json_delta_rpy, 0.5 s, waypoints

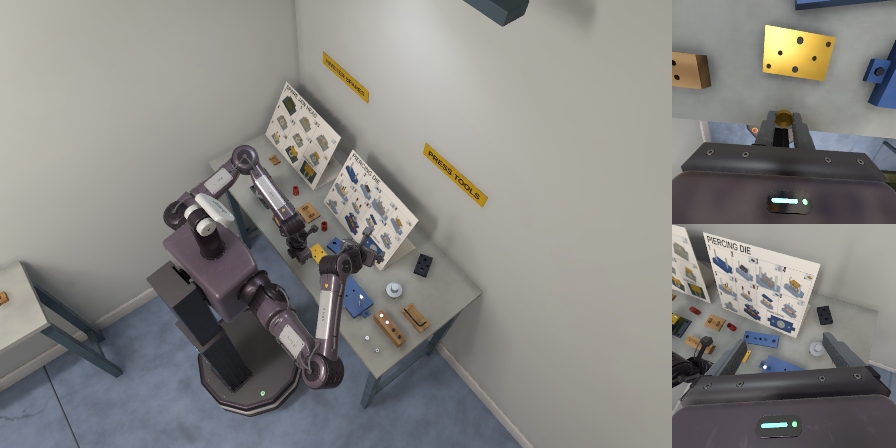R 437 -313 1208, 65 20 -73, 29 -96 -1, 110. L 350 -59 899, 1 -1 -100, -13 -99 1, 23. Base. Camera -188 -745 2591, 38 35 -85, 69 -72 1

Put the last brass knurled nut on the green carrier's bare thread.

{"right": {"position": {"x": -0.4, "y": 0.8, "z": 0.3}, "rotation": {"roll": -0.1, "pitch": 0.0, "yaw": 0.0}}, "left": {"position": {"x": 29.7, "y": 49.3, "z": 45.3}, "rotation": {"roll": -10.2, "pitch": -4.1, "yaw": 29.6}, "grip": 0.00}}
